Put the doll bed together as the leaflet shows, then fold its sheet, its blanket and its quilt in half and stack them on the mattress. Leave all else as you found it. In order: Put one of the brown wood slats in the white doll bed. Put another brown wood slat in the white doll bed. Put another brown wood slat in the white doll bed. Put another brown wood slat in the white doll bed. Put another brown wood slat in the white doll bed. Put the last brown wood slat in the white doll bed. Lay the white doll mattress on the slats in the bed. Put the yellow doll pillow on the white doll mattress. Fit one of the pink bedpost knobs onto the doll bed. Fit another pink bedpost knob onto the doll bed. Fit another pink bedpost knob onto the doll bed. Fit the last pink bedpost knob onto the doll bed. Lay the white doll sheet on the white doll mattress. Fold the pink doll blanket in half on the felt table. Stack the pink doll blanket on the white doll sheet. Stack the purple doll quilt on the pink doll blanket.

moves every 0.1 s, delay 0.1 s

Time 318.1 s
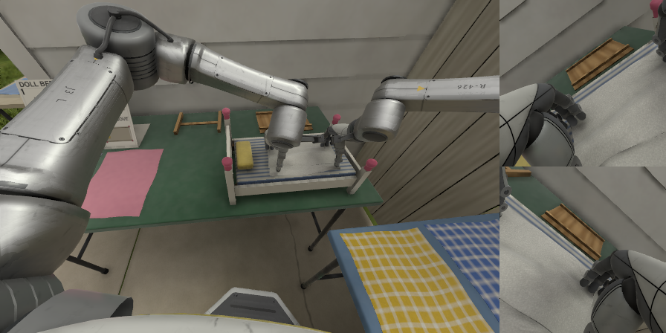C548 R569609365506600502492498600085t510500634i525601635m506601635r488602632e631521289 L522608359504600503508502400086t510500634i525398636m506398635r488398631e443522338 E506548

R499504499 L499504500
R499503499 L499503499
R499502499 L499502499
R499502499 L499502499t500501500r500501500
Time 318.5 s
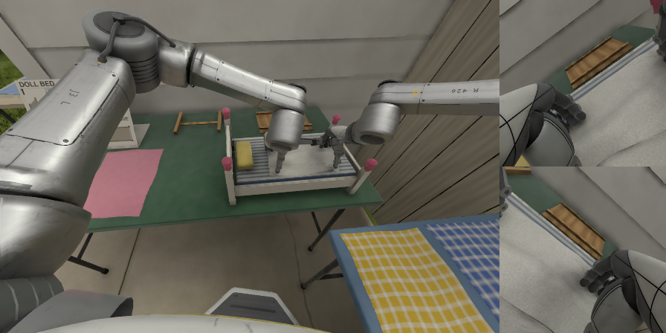C548 R569611365506600503492498600085t510500634i525601635m506602635r488602632e630522290 L522611360505600503508503400086t510500634i525398636m506398635r488398631e443524339 E506548

Lt500496500i500502500m500502500r500504500
L499502500t500492501i500505501m500503500r500505500
Lt500492501
Lt500494500i500502500r500503500
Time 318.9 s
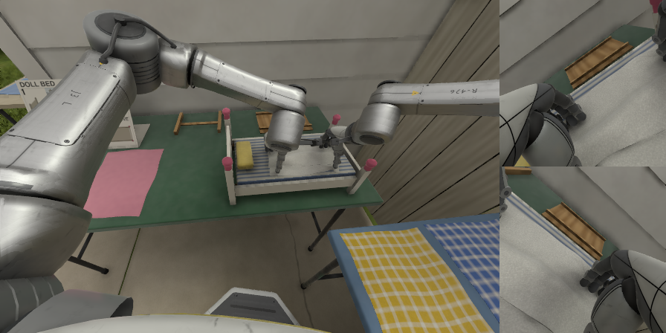C548 R570611365506600503492498600085t510500634i525601635m506602635r488602632e630522291 L522611360505600503508503400084t510499634i525400636m506398635r488401631e443524339 E506548

Rm501501500 Lt500495500
Lt500496500
Lt500497500m500503500r500502500
R499502500t500498499i500504500m500504500r500503500 Lt500497500i500499500m500502500r500501500
R500502501t499493499i501508500m500509500r500507500 L499502501t499502501i500494501m500498501r500494501
R500502502t498489499i501512499m500514500r500509500 L498501503t498509500i500492501m500491501r500489500
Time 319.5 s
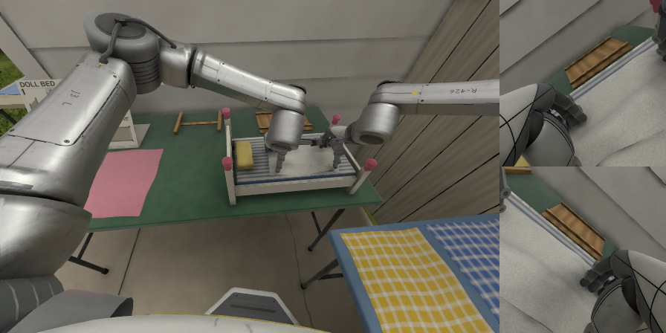C548 R570611365506600503492498600085t510500634i525601635m507602635r488602632e630522291 L522611360505600503508502400081t511498634i525403636m506399635r488405631e443524339 E506548

R500502503t498488498i500508499m500515500r500508500 L498502503t498512499i500492500m500488500r500485500
R500502503t499491498i500506498m500511500 L498502503t498511498i500492498m500489499
R500501502t499494498i499500500 L498502502t499509497m500491499r500493500
R500501502t500498499i500499501 L499501502t499506498
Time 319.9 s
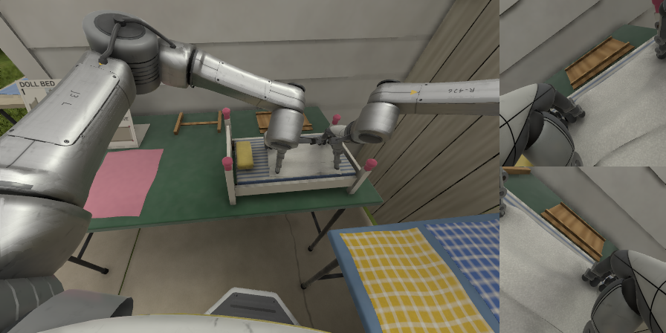C548 R570611367506600503492498600103t508487632i525614634m507616635r488613632e630522291 L522611362504600503509502400101t509508634i525391636m506389635r488389632e443524339 E506548

R500501503t500503501m500501499 L499501502m500496500
Rt501504502 L499501502
R500501500m500499500
Rt501504502 Lt500499500m500499500
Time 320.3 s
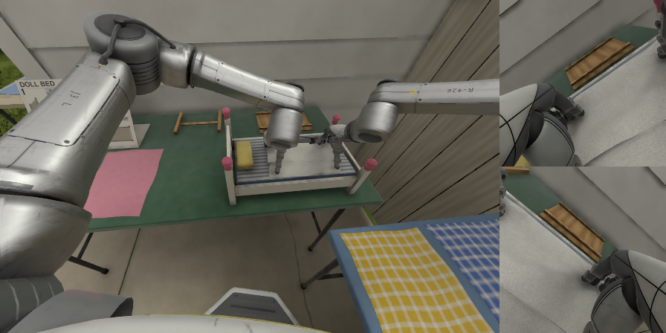C548 R570611368506600503492497600103t508486632i525612635m507617635r488613632e630523292 L522611363504600503509503400104t508514632i525390636m506385635r488386632e443524339 E506548

Rm500498501 Lm500500501
R500501500500500500500t501505502m500497501 Lt500498500
Rm500496501 Lt500497500m500501500
Rm500496500 Lt500497501m500501500
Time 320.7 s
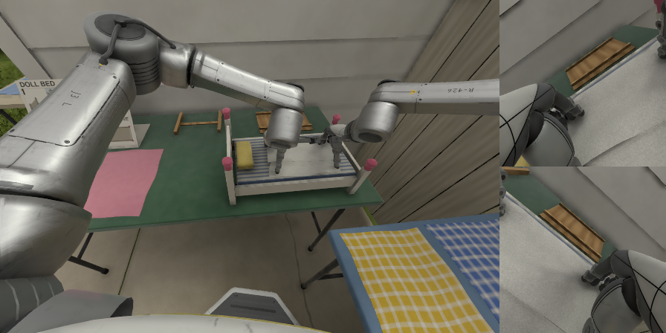C548 R570611368506600503491497600103t509488632i525612635m507617635r488613632e630523292 L522611363504600503509503400104t508513632i525390636m507385635r488386632e443524339 E506548

R500500499t501505501i500499500m500494500r500497500 L499500500t501491503i500501500m500504500r500503500
R499497499t501508501i500495500m500491500r500494500 L499497499t502488502i500504500m500508500r500507500
R499494498t501510501i500492500m500489500r500491500 L499494499t502486501i500506499m500511500r500509500
R499491497499500500500t502510500i500493499m500489500r500490500 L499491498t502489500i500505498m500512500r500510500
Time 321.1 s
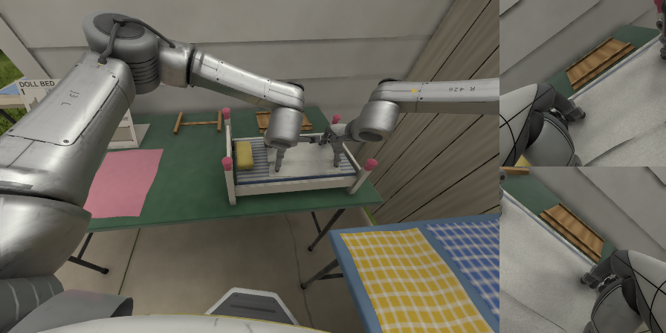C548 R570611368506600503492497600099t509493633i525607636m507610635r488610632e630522291 L522611363504600503508503400098t509505634i525395637m507389635r488390632e443524339 E506548

R498489495498500500500t502509500m500490500r500490500 L499489496498500500500t501491500i500504498m500511500r500510500
R499489492497500500500t502510500i500495499m500490500r500490500 L500489493497500500500i500505499m500511500r500510500
R500491491496500500500t501506500i500493500m500490500r500489500 L500491492496500500500t501494500i500507500m500510500r500510500
R500493490496500500500t501505500i500491500m500495500r500496500 L500493492496500500500m500505500r500504500
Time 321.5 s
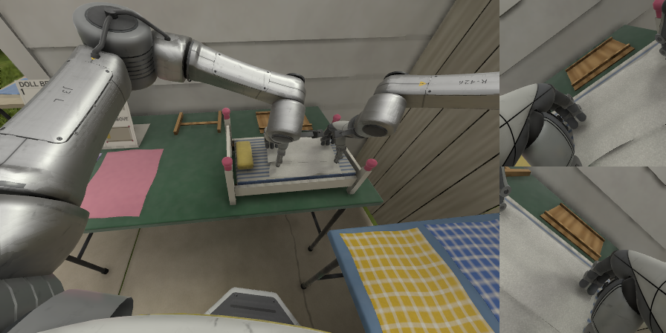C548 R570606365506600500492501600072t512507634i525598635m507594635r488595632e631520289 L522606361504600500508500400071t512491634i525403635m506406635r488405632e442522338 E506548

R500494490496500500500t501504500i500495500m500496500r500496500 L500494492496500500500t501497500i500506500m500504500r500504500
R500496489497500500500t501504500i500495500 L500496491497500501500t500497500i500506500
R500498489497500500500t501512500i500494500m500496500e500496498 L500499490498500501500t500489499i500507500m500504500
R501500489t500500501i500499500m500499500 L500501490498500500500t500501500i500501500m500501500
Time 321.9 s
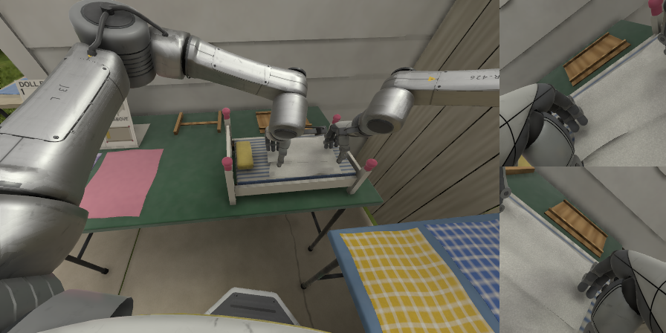C548 R571605361506600494492506599060t512513634i525589636m507589635r488590632e632519287 L522605357503600495509495401060t512487634i525411635m506411635r488410632e441521338 E506548

R500502489t500499500i500501500 L500502491t500502500i500499500
R500503490i500501500 L500503491i500499500m500499500
R500503491 L500504492
R500503492 L500504494
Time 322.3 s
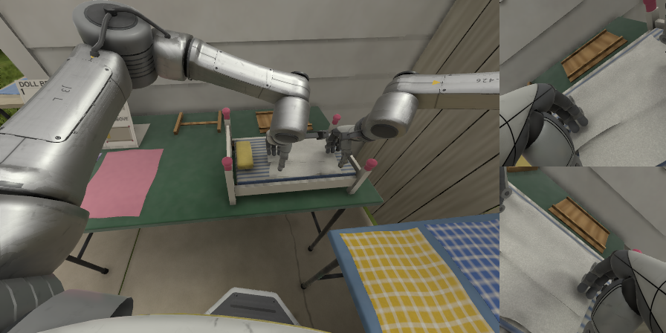C548 R571606357506600493491507599058t513514634i525588636m507588635r488589632e633518285 L523606353504600493509493401059t512487634i525411635m506412635r488411632e442521338 E506548

R499504494 L499505496
R498505496 L499505497
R499505498 L499504499
R499504499 L499504499
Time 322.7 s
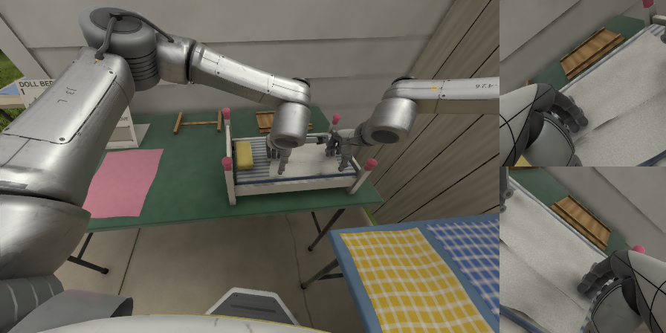C548 R571608355506600493491507599058t513514634i525588636m507588635r488589632e633518285 L523608352504600493509493401059t512487634i525412635m506412635r488411632e443522338 E506548

R499503499 L499503499
R499503499 L499503499
R499502499
R499502499 L499501499
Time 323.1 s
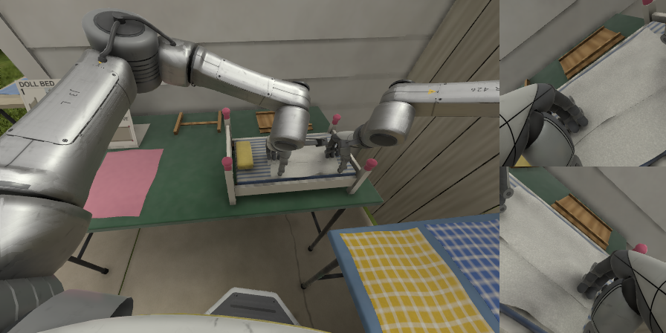C548 R571610355506600493491507599058t513514634i525588635m507588635r488589632e633519285 L523610352504600493509493401059t512487634i525412635m506412635r488411632e444523339 E506548

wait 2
Lm500499501
hold
Ri501501500m499501500 L499501499
R499502497 L499501498
R500502496 L499501496
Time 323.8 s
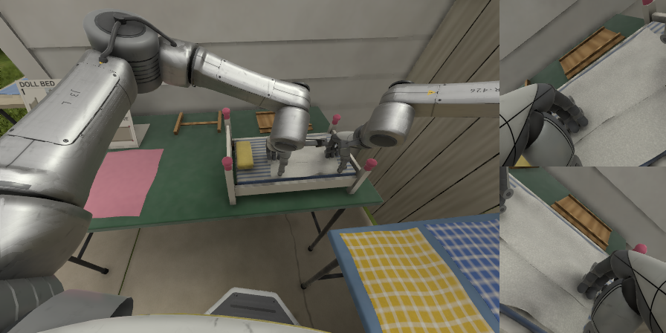C548 R571610355506600494491506599058t513514634i525588635m506588635r488589632e633520286 L523610352504600494509494401059t512487634i525412635m506412635r488411632e444524339 E506548

R500501495 L499501494
R499501494 L499501493
R499501493i500498500m500499501 L500501492
R500501492i500496500 L500501492m500503500
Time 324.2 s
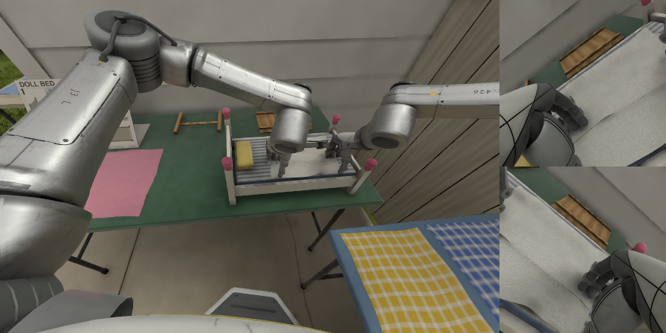C548 R571610354506600494492506599060t513514634i525592635m506590635r488589632e634519284 L523610351504600494509494401061t512487634i525412635m507408636r488411632e444523339 E506548

R500501492 L500502492m500504500
R500502493i500496500m501498500 L500502492m500505500
R499501494m501498500 L499501493
Ri500498501 L499501495m499505500
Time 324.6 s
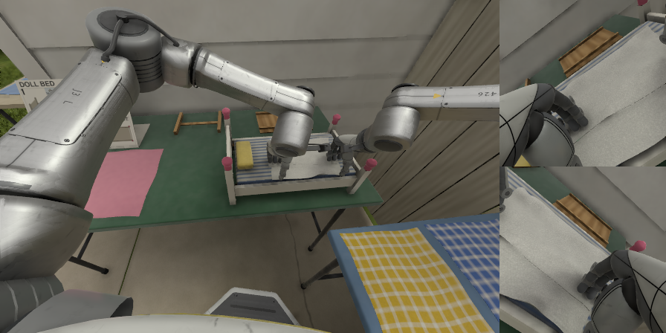C548 R572610352506600494492506599058t513514634i525588635m506588636r488589632e635519283 L523610348504600494509494401060t512487634i525412635m507409635r488411632e445523339 E506548

R499501497 L499501496
hold
hold
hold
hold
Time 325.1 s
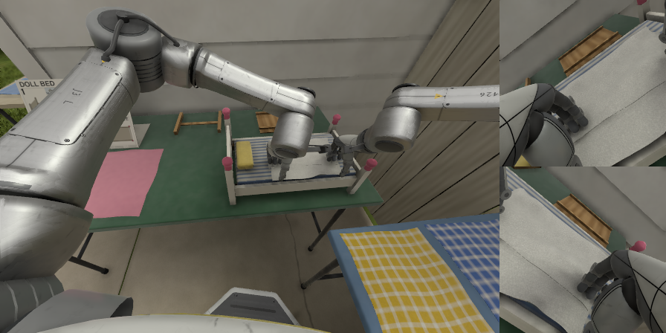C548 R572610351506600494491506599059t513514634i525590636m507588636r488589632e635519283 L523610347504600494509494401059t512487634i525412635m506412635r488411632e446523339 E506548

Ri499496499
Rm500500499
Ri500496499
hold
Lm501503501
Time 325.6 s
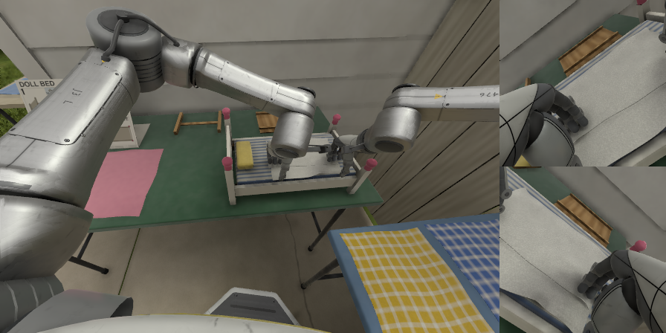C548 R572610351506600494491506599058t513514634i524588635m507588635r488589632e635519283 L523610347504600494509494401059t512487634i525412635m506412635r488411632e446523339 E506548

hold
hold
Lm500503500
Ri500498501m500500501
hold
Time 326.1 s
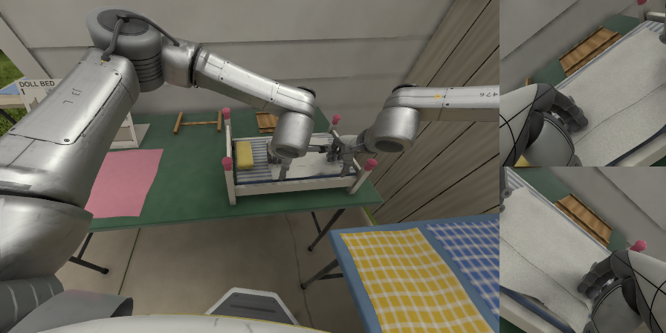C548 R572610351506600494491506599058t513514634i525588635m507589635r488589632e635519283 L523610347503600494509494401059t512487634i525412635m507412636r488411632e446523339 E506548

hold
Ri500498500m499499500
Ri500497500
Rm499498500
hold
Rm500499500
Lm499503499
hold
Ri500496499m501499499
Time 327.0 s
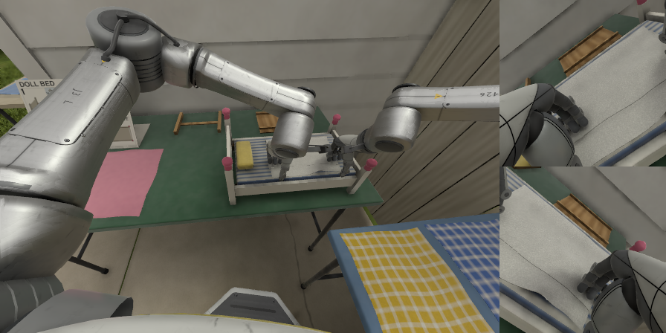C548 R572610351506600494491506599058t513514634i525589636m506588636r488589632e635519283 L523610347504600494509494401059t512487634i525412635m506413635r488411632e446523339 E506548

hold
Rm501500500 Lm500501500
hold
Lm500501501
Lm500501501
Li501500500m500501501
Ri499498500
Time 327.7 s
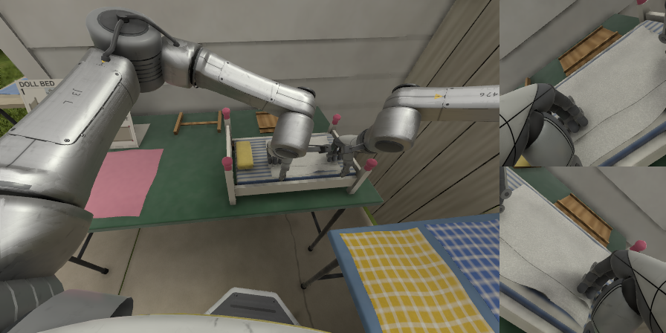C548 R572610351506600494491507599058t513514634i525587635m507589635r488589632e635519283 L523610347504600494509494401059t512487634i525412635m506411635r488411632e445523339 E506548

Ri499499501
hold
Rm499500500 Li499500500
Ri500498500
Lm500503500
hold
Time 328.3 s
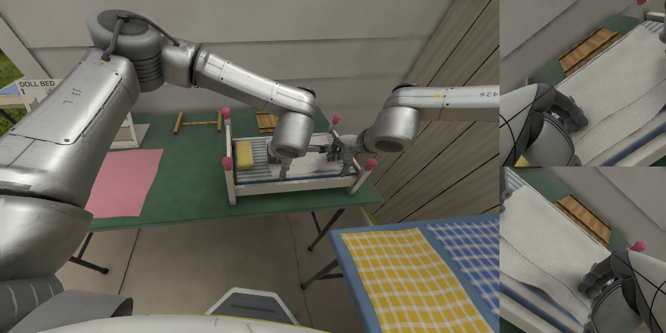C548 R572610351506600494491506599059t513514634i524590636m506589635r488589632e635519283 L523610347504600494509494401060t512487634i525412635m506410636r488411632e446523339 E506548

hold
Ri501495500m500499500 Lm500503500
hold
Lm500504500
Ri500495500
Rm501499501
hold
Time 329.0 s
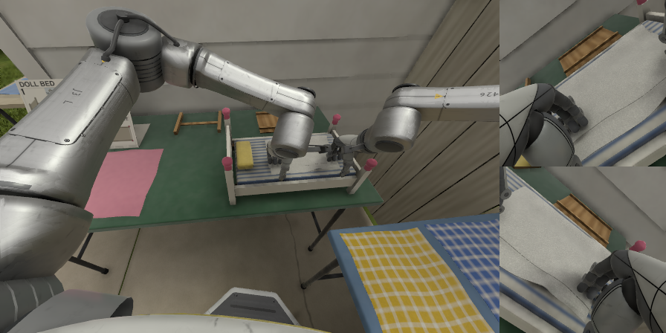C548 R572610351506600494491506599058t513514634i525589636m507588636r488589632e635519283 L523610347504600494509494401059t512487634i524412635m507412635r488411632e446523339 E506548

hold
Rm500499500
Lm500502500
hold
Ri499499499
Rm500499499
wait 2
Ri500500501
Rm500499500
hold
Lm499502500
